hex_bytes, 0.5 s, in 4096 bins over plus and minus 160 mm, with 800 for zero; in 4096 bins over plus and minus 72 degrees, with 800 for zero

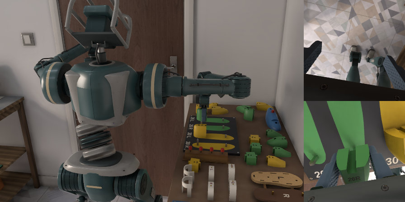R 242 642 1414, -1 100 0, -20 0 -98, 49. L -337 488 1666, 0 100 0, 98 0 -21, 110. Base. Camera 716, -1 36 93, 100 4 0

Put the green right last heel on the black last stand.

8117FD85780080E7E3ABB800800800800800800000800800800
